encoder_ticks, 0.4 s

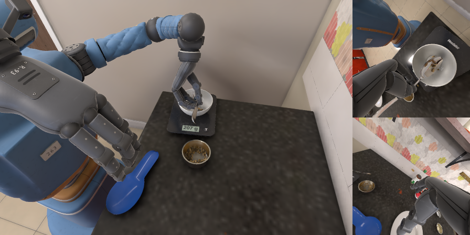R joints 152 30 -87 94 98 -97 65, 540 -113 327, 0 0 -100, 100 0 0, 96, tips 17 -13 122, 29 106 124, 6 107 125, -18 107 121. L joints 115 49 -76 97 111 -91 -121, 602 219 122, 62 -23 -75, 77 33 54, 0, tips 17 -40 123, 24 -52 124, 6 -53 124, -13 -52 120. Torso joints 148. Camera 720 -222 549, -28 62 -74, 94 34 -6
3781,2385,1061,3114,3161,945,2783,96,17,-13,122,29,106,124,6,107,125,-18,107,121,3356,2606,1189,3148,3310,1011,675,0,17,-40,123,24,-52,124,6,-53,124,-13,-52,120,148

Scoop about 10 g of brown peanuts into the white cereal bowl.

3783,2385,1063,3112,3162,943,2783,96,17,-13,122,29,106,124,6,107,125,-18,107,121,3331,2534,1198,2901,3491,857,490,0,21,-69,109,22,-33,114,6,-46,121,-13,-50,119,147
